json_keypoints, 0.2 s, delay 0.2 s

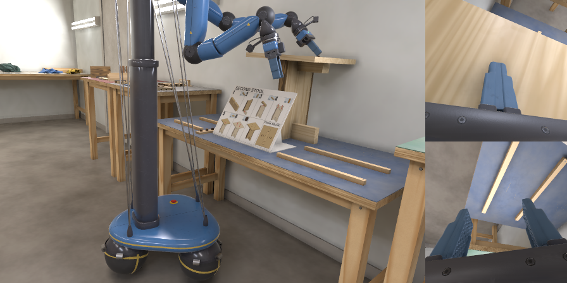R 291 -460 1048, 20 -24 -95, 72 69 -3, 67. L 676 -263 1153, 34 -63 -70, -89 -46 -2, 0. Base. Camera -463 -1422 1089, 43 86 -26, 90 -44 4
{"right": {"points": [267.4, -430.4, 1161.6, 259.4, -489.6, 1048.8, 322.6, -429.5, 1046.5]}, "left": {"points": [634.7, -187.5, 1237.5, 666.8, -267.4, 1153.3, 684.5, -258.1, 1153.7]}, "base": [0.0, 0.0, 0.000]}

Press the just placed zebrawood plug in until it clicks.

{"right": {"points": [271.8, -432.1, 1160.1, 263.3, -491.2, 1047.2, 326.5, -431.1, 1044.7]}, "left": {"points": [639.0, -189.0, 1236.1, 669.8, -268.7, 1151.2, 688.0, -259.2, 1151.4]}, "base": [0.3, 0.0, 0.000]}
